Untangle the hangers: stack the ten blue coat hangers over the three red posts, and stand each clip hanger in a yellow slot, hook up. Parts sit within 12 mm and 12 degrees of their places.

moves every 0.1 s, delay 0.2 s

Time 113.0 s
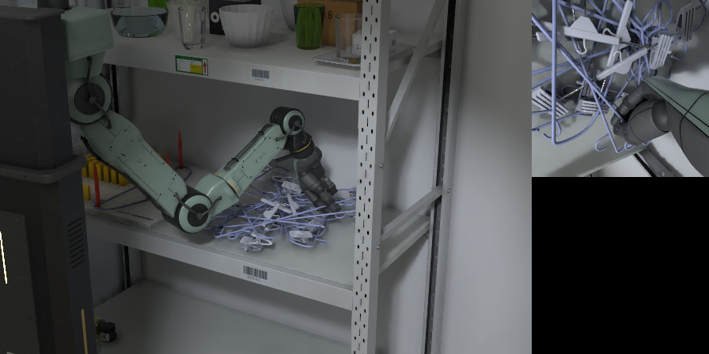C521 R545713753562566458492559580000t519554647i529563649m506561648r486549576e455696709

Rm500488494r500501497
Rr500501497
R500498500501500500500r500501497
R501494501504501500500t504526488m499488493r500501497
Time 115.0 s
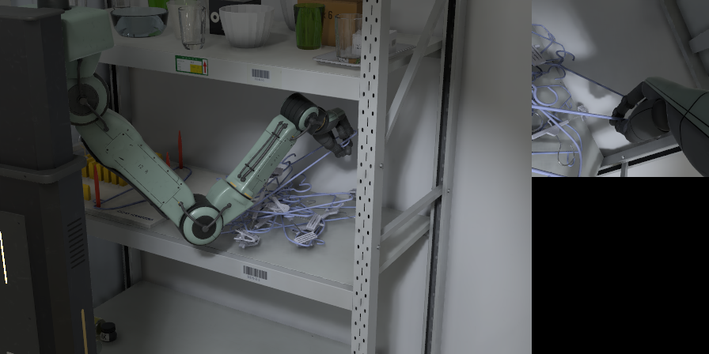C521 R551675761549582529519457588000t519560644i532562649m504558647r486551568e462697692

R505478512520505492500m502491495r500500499
R505477515521505491500
R506478516521505490500m502490495
R506479516521506490500
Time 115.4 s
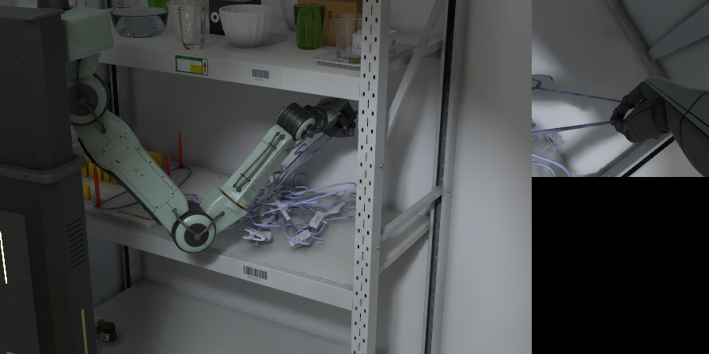C521 R554663766557566550519431570000t519560645i531563649m505559648r486551567e457701691

R505479516521506490500
R505479516521505490500t503519490
R501482514518503490500
R493487512513500491500
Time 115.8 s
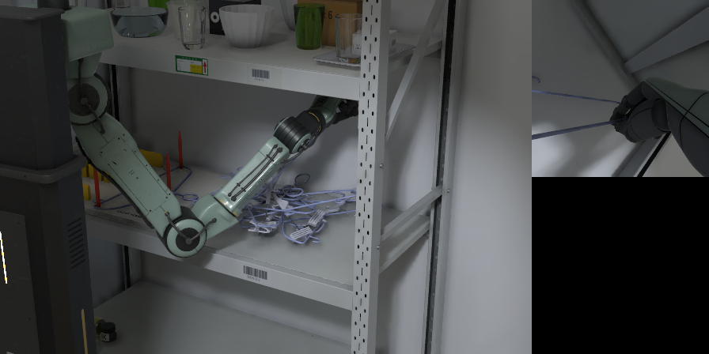C521 R557652774568540561511412545000t520560645i531563649m507559648r486552567e452703693

R488490509509497491500
R480491509504493490500
R472492509500489488500
R467493510499487486500t502520490
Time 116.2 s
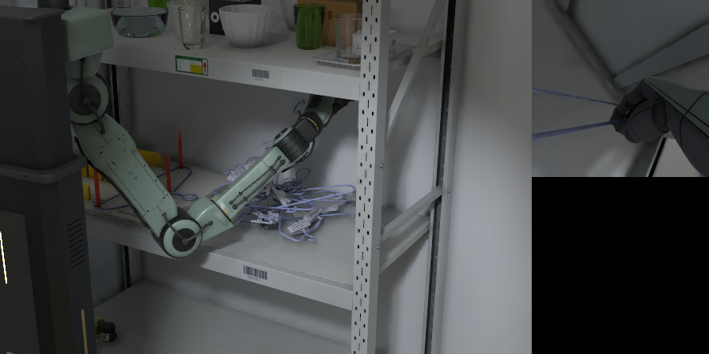C521 R553646778571519568496405532000t520560645i531563649m507559648r486552567e450704693

R465493510499485485500
R473494508499488488500m500491495r500500501
R488497503
hold
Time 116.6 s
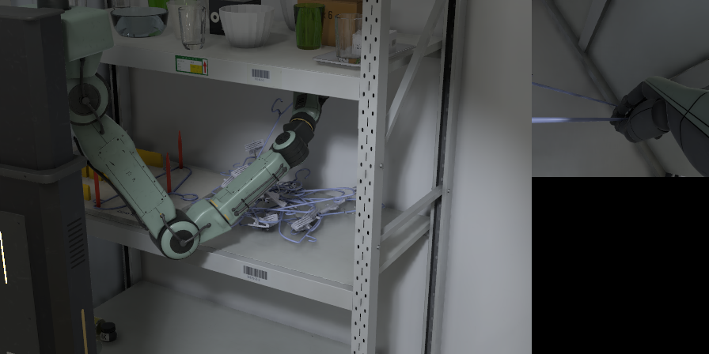C521 R539642783559507580470410531000t520560645i532563649m506559648r486552566e450704693

hold
hold
R499500500500499500500
R495499501500498499500
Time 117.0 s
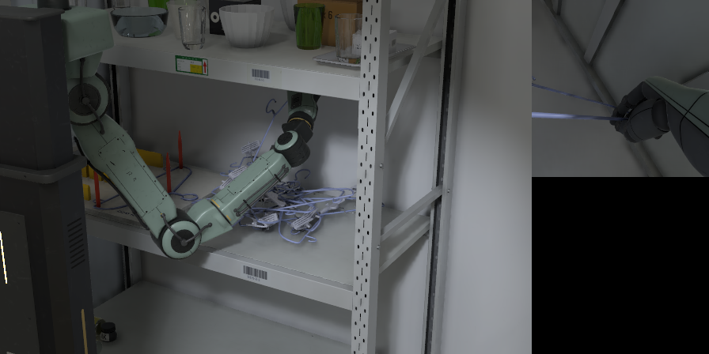C521 R537642783558506581467411530000t519560644i532563649m506559648r486552566e450704693

R483496503499492493500m501491495
R473494502499488488500
R481495488499491490500
R494497472499496494500i496487494
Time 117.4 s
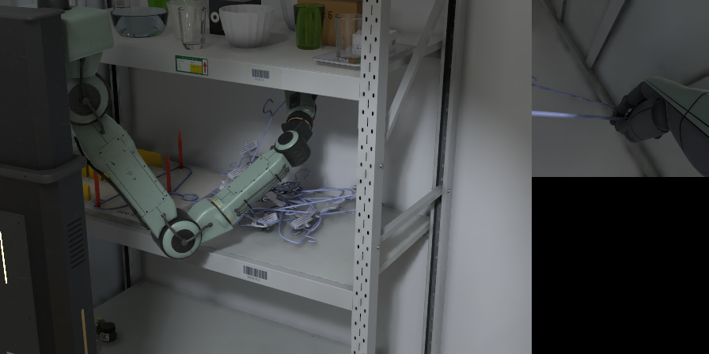C521 R532641784552503586457414529000t520560645i532563649m506559648r486552567e451704693

R503499461500499497500
R507501456501501499500
R508501454501502500500t503519491m500489494
R509501454500503500500
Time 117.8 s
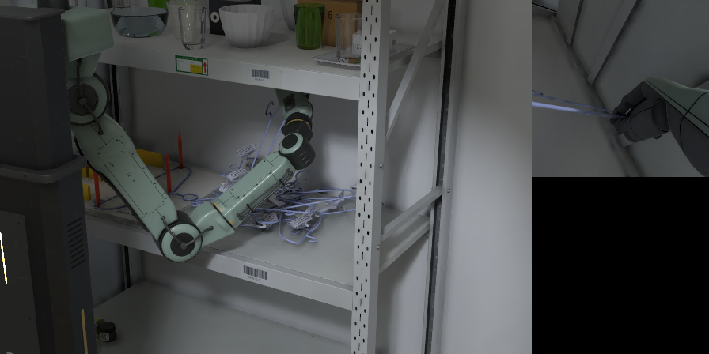C521 R529640771548499588449418527000t520561644i532563649m506559648r486552567e451705686

R510501453500503499500
R509501453500503499500m501490494
R509501454500503500500
R509501455501502500500
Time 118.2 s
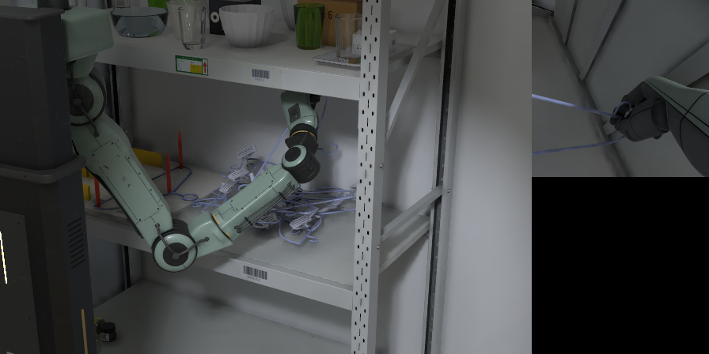C521 R533640751551498586449419529000t519561645i532563649m505558648r486552567e450707678

R509500456501502499500
R509501458500503500500
R509503463498504502500
R509507470496505505500
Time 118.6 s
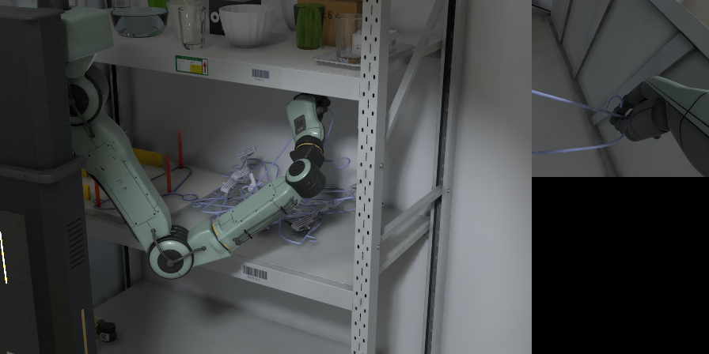C521 R537641731554497584450419530000t520561645i532563649m505558648r486552567e450707671

R510512484493507511500
R510518496490509515500
R510519501489510516500t503515492i496489495m502492495
R510520502489510517500t503517491i496488495m501491495
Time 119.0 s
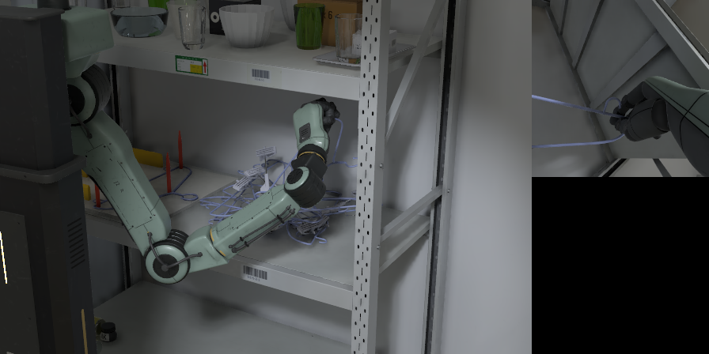C521 R542646720561511578463417541000t520561645i532563649m505558648r486552567e448707667

R510520502489510518500t503518490i496486494m500490494
R511520502489510517500
R511520502489510517500
R511521503488510517500
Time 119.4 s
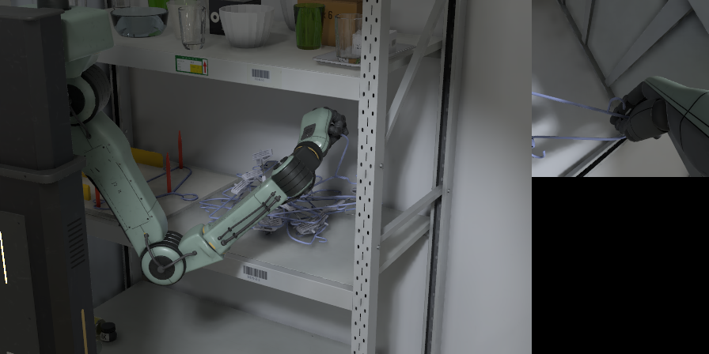C521 R547656720565540565492419558000t519562644i532564649m505558647r486552567e448708669

R512520503488510517500
R512521503489510517500
R512520503489510517500t503515493i496488495m502492496
R512521503488510517500t504518491i496487494m502491495
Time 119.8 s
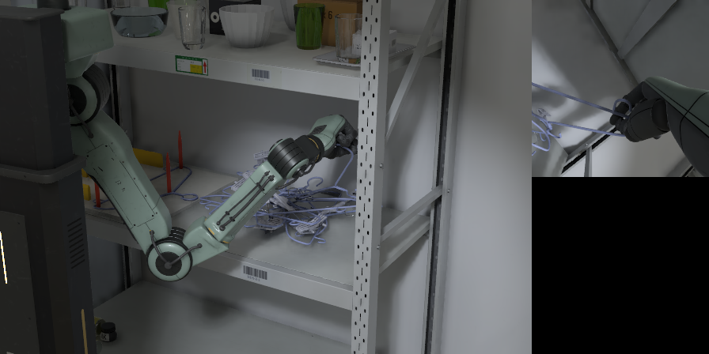C521 R552666721559566546522432570000t519562644i532563649m505558647r486552567e452705671

R512521503488510517500
R511524504488510517500t503514493m500488494
R511525505488509517500
R510526505488508516500
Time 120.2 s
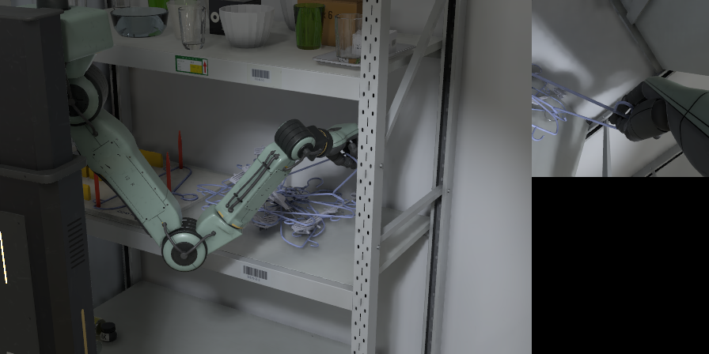C521 R557675720546584528546451574000t521565643i532565650m506560648r486552567e460701676

R506526503490505512500t504513493m503492495
R501529503492502508500
R499531503492500507500
R499534504491500506500
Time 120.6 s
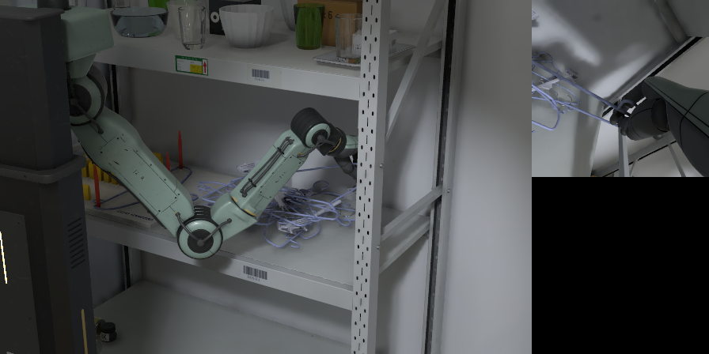C521 R560686721529595514560471575000t519569641i532564649m505557647r486552567e465697679

R501535505491501505500
R500534506490501505500t502509496
R500530508
hold
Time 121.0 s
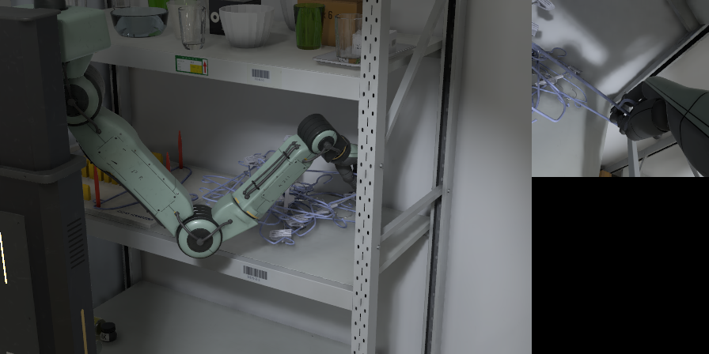C521 R559690720524596516559473576000t521570640i534569650m506558648r486552567e465697678

hold
R500523505
hold
hold
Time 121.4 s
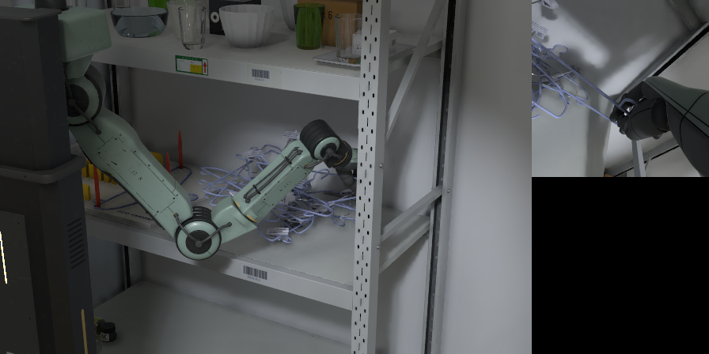C521 R559692721523596518558472576000t521570640i534570651m506558648r486552567e465698678

R500517505486505502500
R501513505485506500500
R501508506484507499500
R501503505483507498500
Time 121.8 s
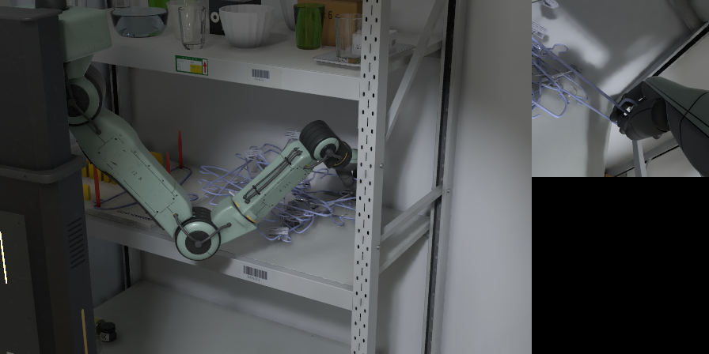C521 R559691722524596517559472576000t521570640i534570651m506558648r486552567e464698678

R502502503484507497500
R503503502486507498500
R502505499
Rt501505498i493478492
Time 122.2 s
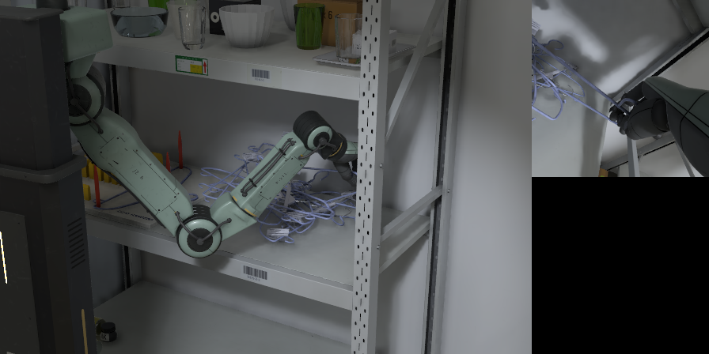C521 R559689723529595509561474575000t522572639i534571651m506556647r486552567e465697682

hold
R500508501
Ri493476491
Ri493478492
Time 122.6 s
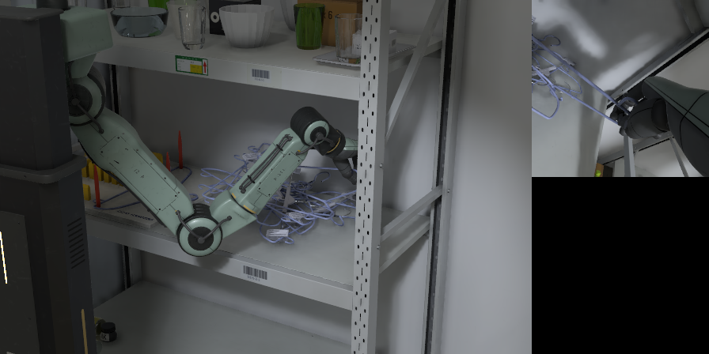C521 R560688723529595506562476574000t522573639i534572652m506554646r486552567e465697682

Rt500503498i495483494
Rt500501499i499494498m500498499
Rt500499500i501500500m500501500
hold
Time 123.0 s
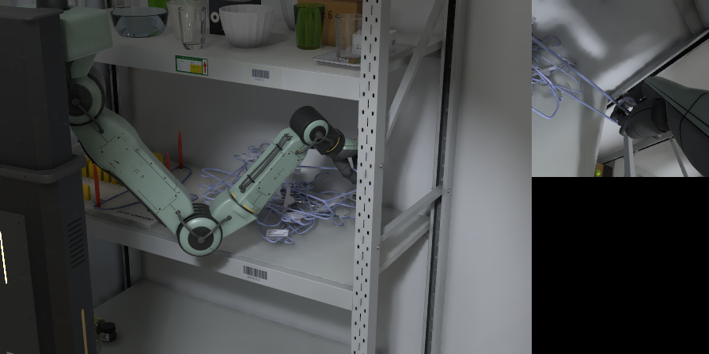C521 R559688723530595506563476574000t521573639i534572652m506554645r486552567e465697682

R501508501494502501500t499497502i499499500m500501500
Rt499496502i499499499m500501500
Rt499493503i499501499m500503500
Rt498479507i499502499m500509502r500499503
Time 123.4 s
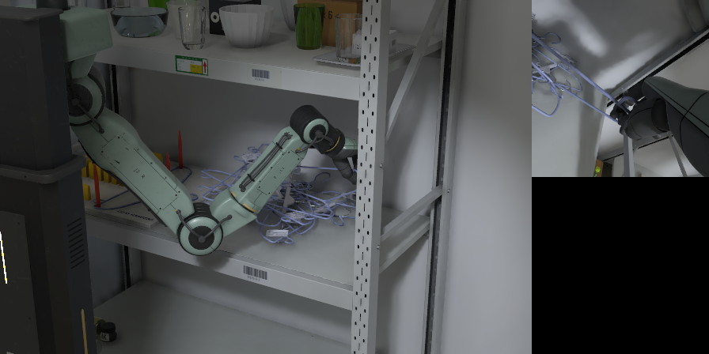C521 R559688722529596504563478574000t523575637i535576652m506556646r486552567e465697683

R501507502t497467511i497503499m500514503r500497507
Rt496453512i497504498m500518503r500497508
Rt495441511i499506499m502516502r500498508
Rt495437509i498508499m502514501
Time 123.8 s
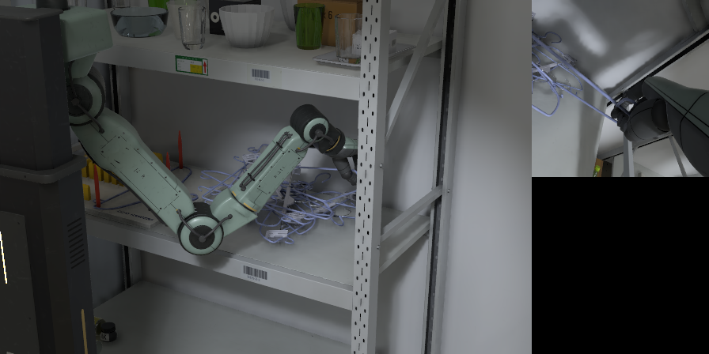C521 R560688722529596504563478574000t524568637i533579651m506568648r486549572e465697683

Rt495438508i499510500m502513501r500500503
Rt495439507i499510500m501512500
Rt495436506i500509500m500511500
Rt500473501
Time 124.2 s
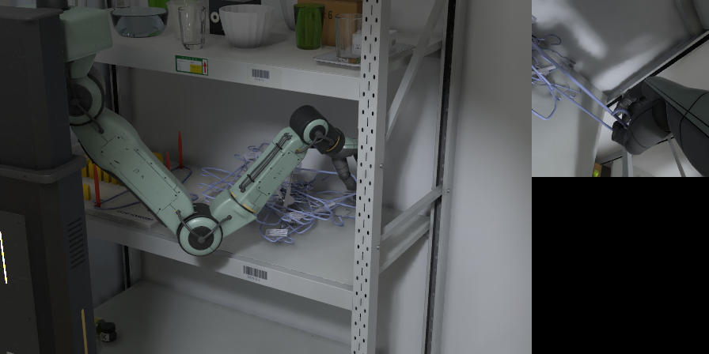C521 R560687723531595506562475575022t524547639i531589650m508587650r486548579e464697682

Rt501509502i500502500m500503500
Rt502518503
Rt499519501
Rt498512500
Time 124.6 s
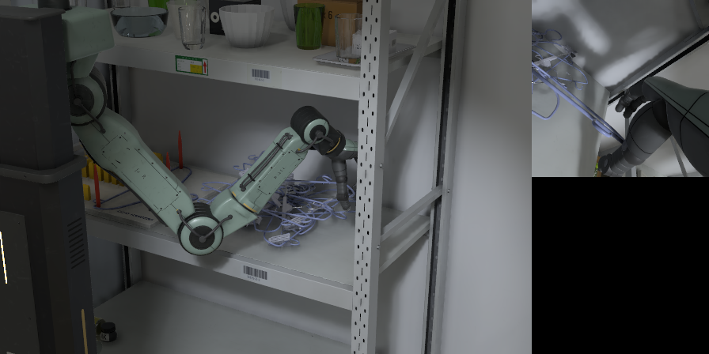C521 R560690722529596500564481574075t521501648i531596650m508596650r486548579e465697684

hold
hold
hold
hold
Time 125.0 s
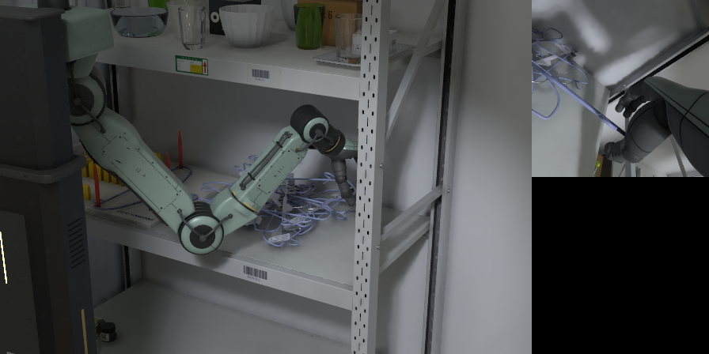C521 R560690722528596499564481574060t519516648i531596650m508596650r486548579e465697684

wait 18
R500498499
R499495498
R497490495501498501500
R493487493503496502500
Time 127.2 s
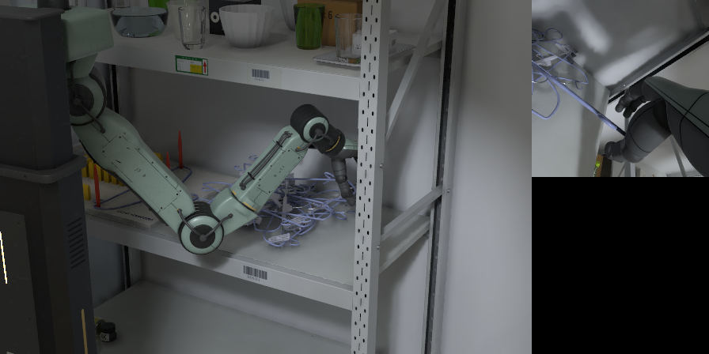C521 R559689722529596499564481574060t519516648i531596650m508596650r486548579e465697684

R485490493508491506500
R476496495512485509500
R469496497513482510500
R464493500512481511500
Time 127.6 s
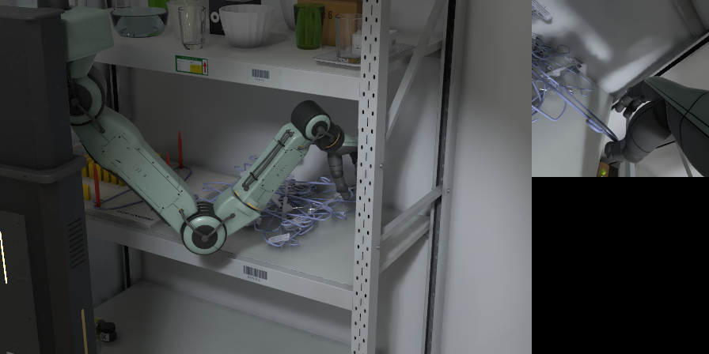C521 R553685720521597513555477580060t519516648i531596650m508596650r486548579e467696678

R464490503511481511500
R469489504509482509500
R480492504506488507500
R490496503503494504500
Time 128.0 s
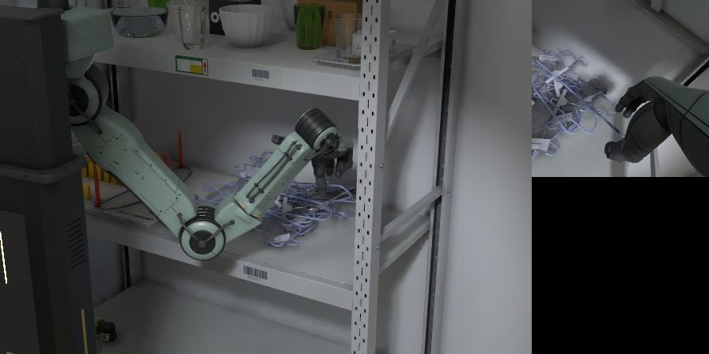C521 R537681722501595532534470589060t519516648i531596650m508596650r486548579e468695673

R496498502501497502500
hold
R499500500
hold
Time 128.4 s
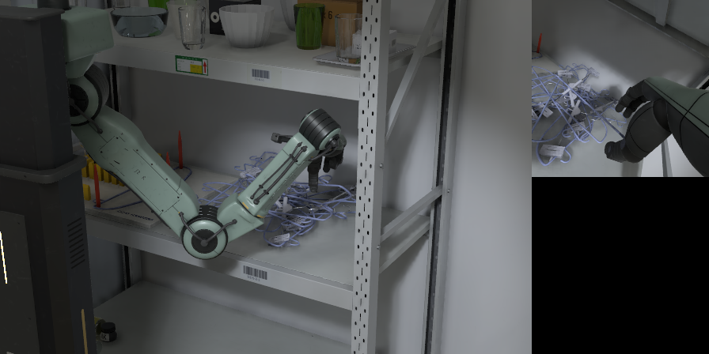C521 R534680723496594534530469590060t519516648i531596650m508596650r486548579e469694673

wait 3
R500501500e497497500
Re494494500
Re493492500
Re492491500
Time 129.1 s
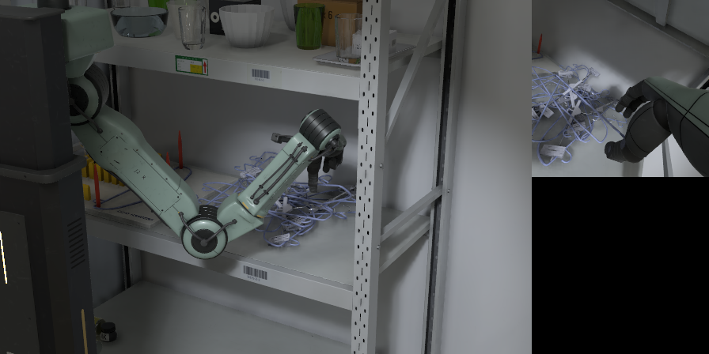C521 R534680723495594534530469590060t519516648i531596650m508596650r486548579e468693673

Re491490500
Re490489500
Re490488500
Re490487500
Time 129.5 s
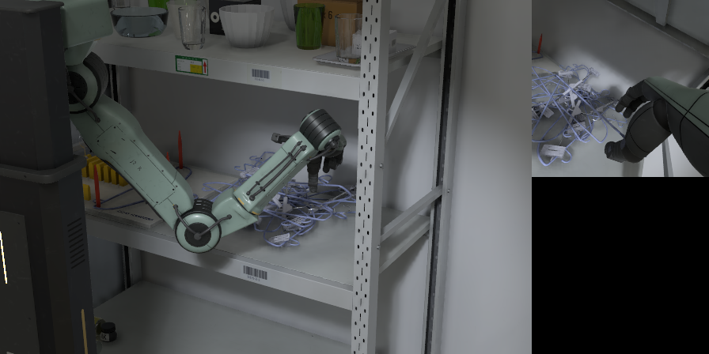C521 R534680723495594534530469590060t519516648i531596650m508596650r486548579e464689673

Re490486500
Re490486500
Re491486500
Re491486500
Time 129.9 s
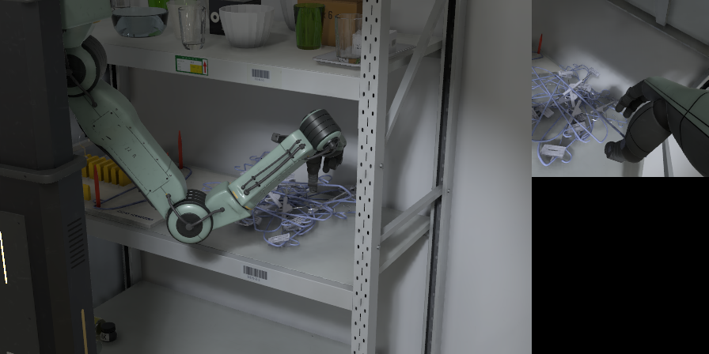C521 R534680723495594534530469590060t519516648i531596650m508596650r486548579e460683673

Re491485500
Re492485500
R500500500e493487500
R500499500e495489500
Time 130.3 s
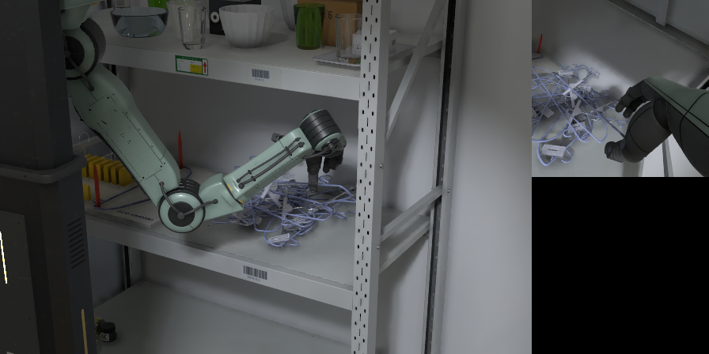C521 R534680723495594534530469590060t519516648i531596650m508596650r486548579e456676672

Re496490500
Re496492500
hold
hold
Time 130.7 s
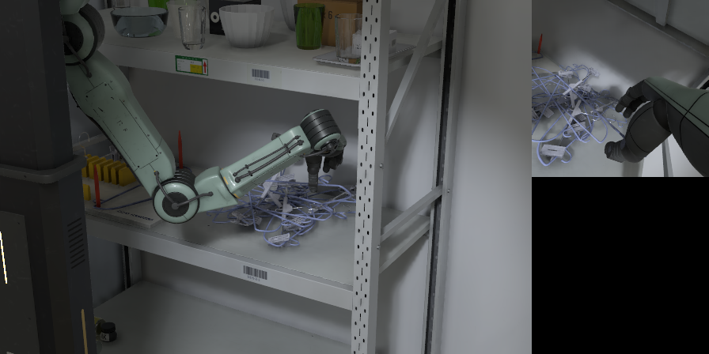C521 R534680723495594534530469590060t519516648i531596650m508596650r486548579e454672672

hold
hold
R496499504500502501500i500499500m500499500
R489500509500506503500t500503500i500495500m500496500
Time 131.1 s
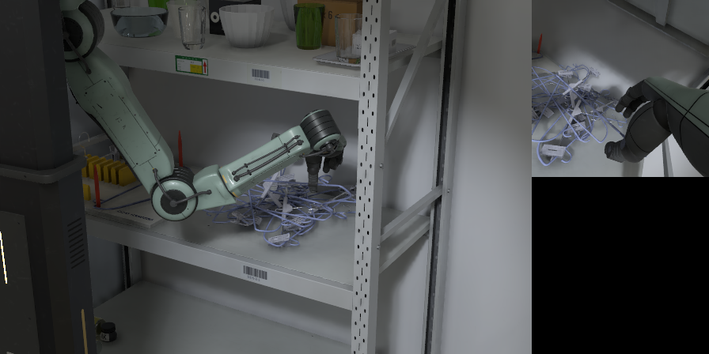C521 R534680723495594534530469590060t519516648i531596650m508596650r486548579e454672672

R475501519500514507500t500507500i500492500m500492500
R463502529501521510500t500510500i500490500m500490500
R456503535501524511500t500511500i500490500m500489500
R456503536501525511500t500510500i500490500m500490500
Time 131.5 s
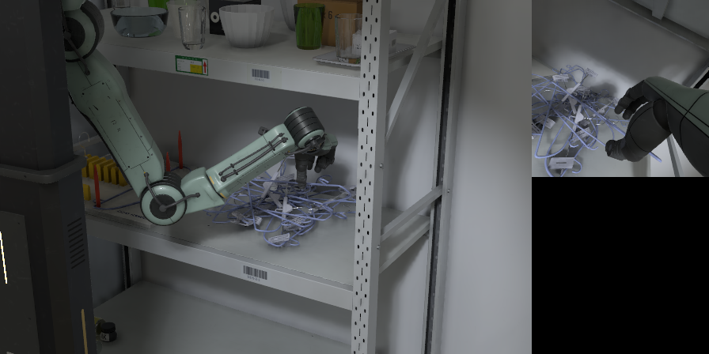C521 R524680731493593536551473582046t519523648i531588650m508588650r486548579e441677675

R465504536500524511500t500509500i500489500m500490500
R478506537500523512500t500509500i500495500m500495500
R501511540498523514500t500503500i499495500m500496500
R522515543496522516500t500503500
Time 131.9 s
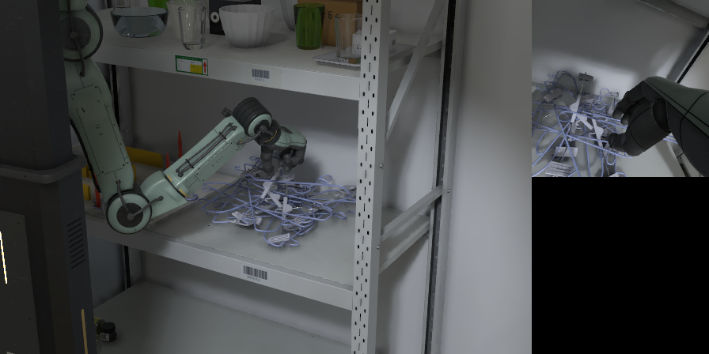C521 R508682747491592538581485556021t519535648i531575650m508576650r486548579e424682679

R529518545495522516500t500501500i500499500
R527520545494522514500t501510497i500495498m500495498r500500498
R515523545493522511500t500501500i501500500m500499500r500500501
R503526543491522509500t500503500i500498500m500498500r500500501
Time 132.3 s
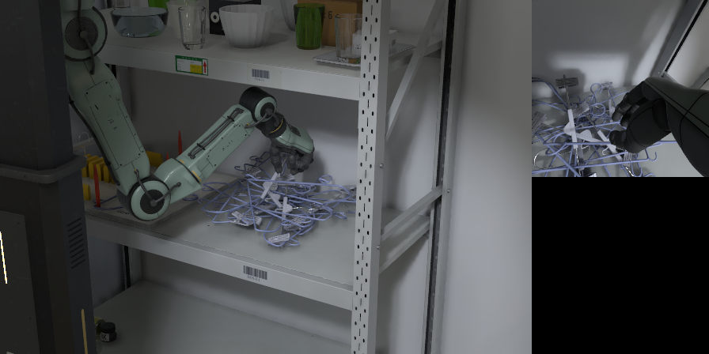C521 R518690767481591536596510526014t520539648i531572649m508573649r486548579e437676692

R497521532493517505500t501508498i499496499m500496499r500501498
R498512518496509502500t500499500i500501500m500501500r500500501
R499505506498504501500r500500501
Rt499494502
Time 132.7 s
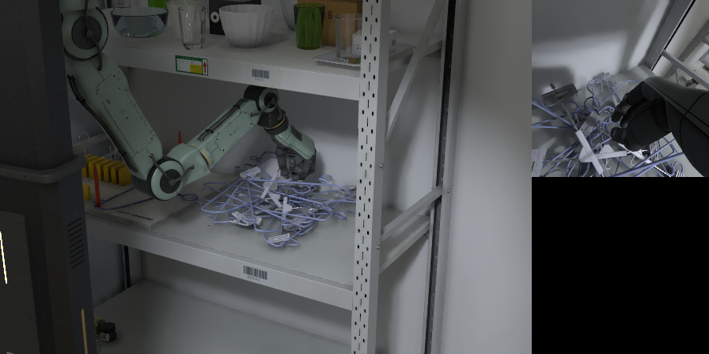C521 R519699781481593532598520500005t521545647i530569649m508570649r486549578e440672704

hold
hold
R499507502
R498515505499500500500
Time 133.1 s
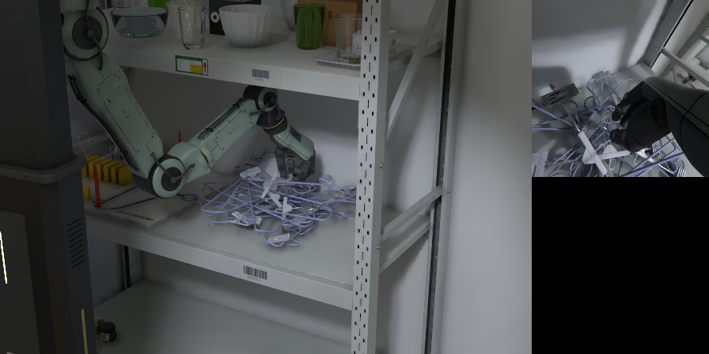C521 R518699781481593531598520499014t519539649i531573650m508573649r486549580e440672704

R496521507499500499500
R495523508499499499500
R496519506
R498512504500500499500
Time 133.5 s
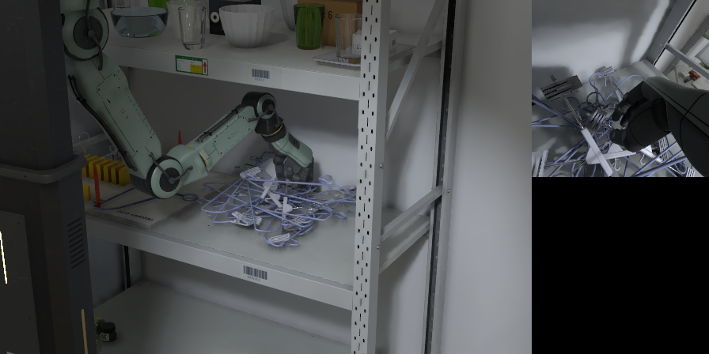C521 R517708784481594530598520499014t519539649i531573650m508573649r486549580e439672704

hold
R499502500t500498500
R499502500i500502501
Rm500501501
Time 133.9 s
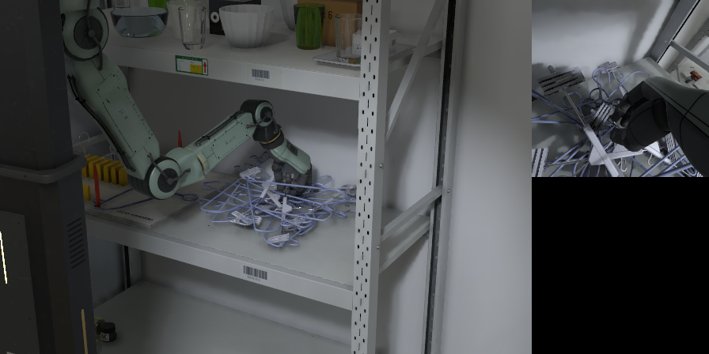C521 R517711785482594530598519499012t520540648i531572649m508573649r486549580e438673704

Rt500497501
R498503501
R498504501i500503501
R498505501t500497501
R497506501
Ri500504501m500500499
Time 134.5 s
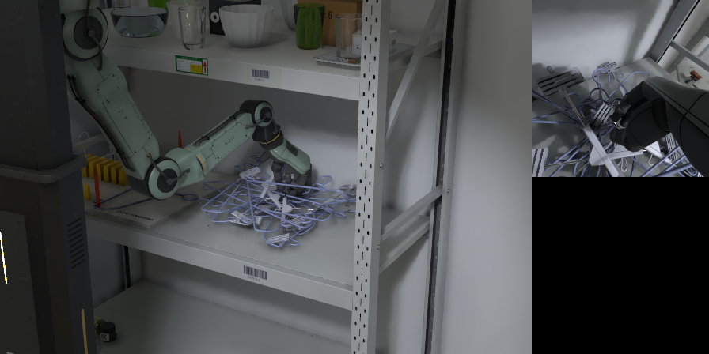C521 R517711785482594530598519499013t520540648i530572650m508573650r486549580e438673704

Rt499496501
hold
Rt499495501i501504501
R498505501t500499501i501501501m500499501
R499506501t500504500i501497500m500496500
R500506501t500505500i500496500m500496500
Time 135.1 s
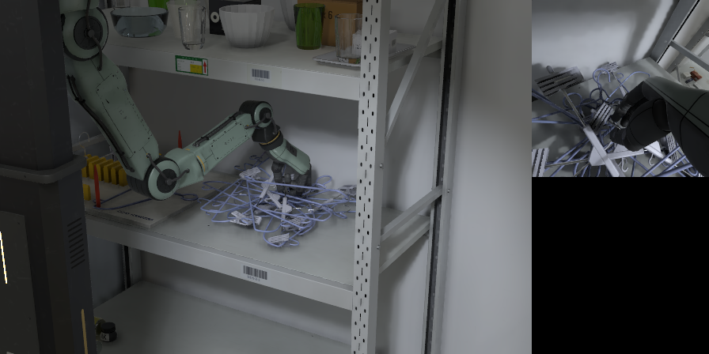C521 R516711785483594530598519499013t520540649i530572650m508573649r486549580e437673704

R500505501t500506499i500496500m500495500
R500505501t500501500i500496501m500496501
R501506501i500496500m500496500
R501506501i500495500m500495500
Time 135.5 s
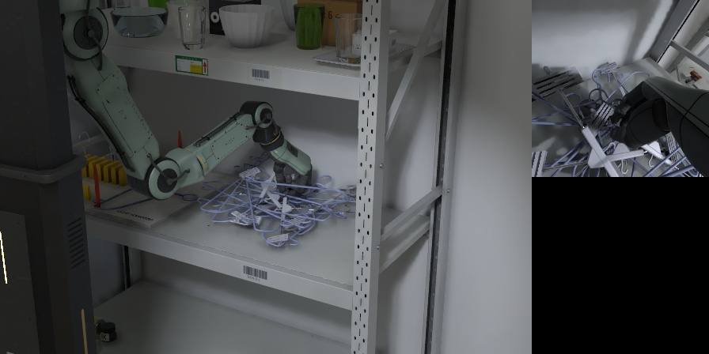C521 R517711785483594530598518499004t520544649i531567650m508568650r486549580e438673704

R500506501t500505498i500500499m500499499
R500506501t500511497i499499499m500498498r500500497
R500506501t501516495i499497498m500497497r500500496
Rm500496498
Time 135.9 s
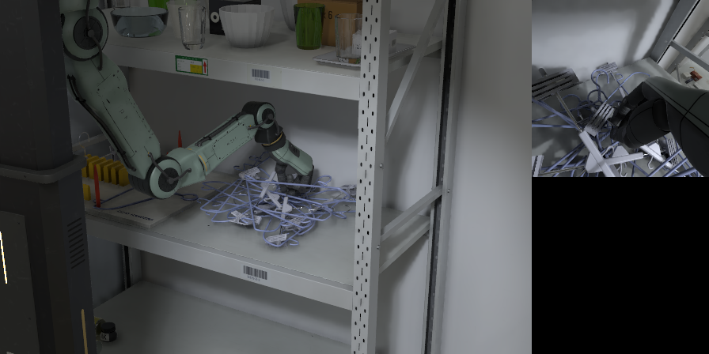C521 R518712785483594530598519499000t520544649i530563649m508563649r486549580e439672705

Ri499496499r500500497
R499505501r500500497
Rt501513496r500500497
Rr500501497
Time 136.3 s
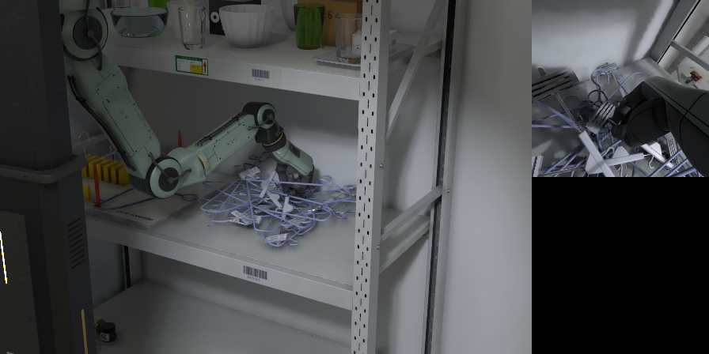C521 R519712785483594530598518499000t520547648i530562649m508562648r486549575e439672705

Rr500501497
hold
Rt501516494i499493497m499495498r500501497
R496503498501497502500t502524490i498490496m499492496
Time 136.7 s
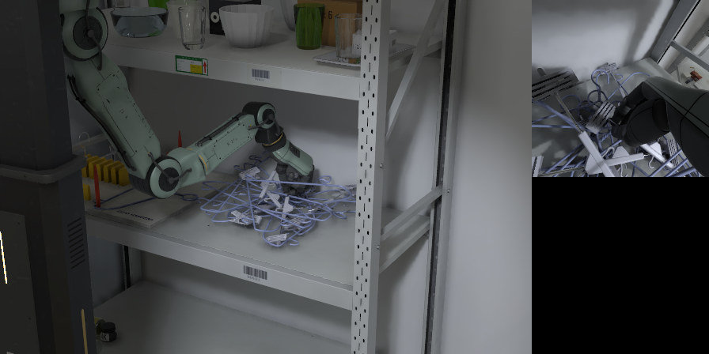C521 R519712785483594530598518499000t520547648i530562649m508562648r486550571e439672705

R492500496502493504500t502525490i498489496m499492496r500501498
R488494492504487505500t502521491i498489495m499492496r500501499
R484489488506483506500t502519492i497487495
R483487487508481507500t502520491i497488495
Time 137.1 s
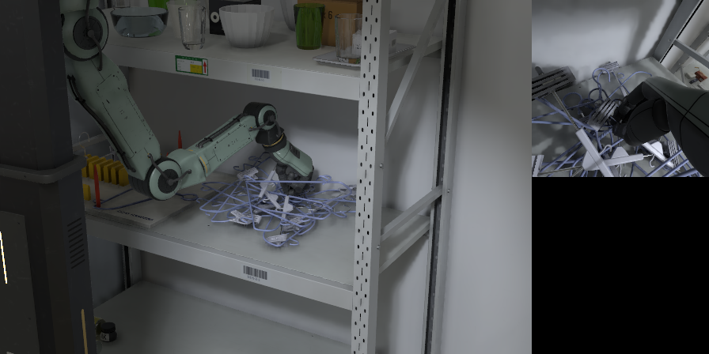C521 R516711784477592531597522507000t520552647i530562649m508560648r486551568e438673702

R484487487508481507500t502522490i497489495m500492496
R485488487508481507500
R485488488508480507500
R484487488509479507500
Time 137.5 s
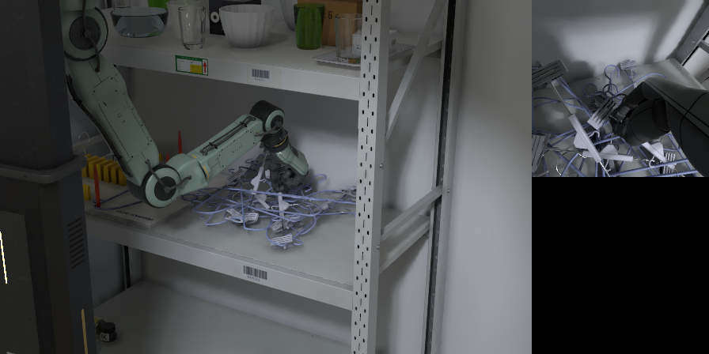C521 R508706779460586532589528536000t520552647i530563649m508560647r486551568e439675696

R484487487509478507500
R485486487509478506500
R486486489508479505500
R484490490506481503500
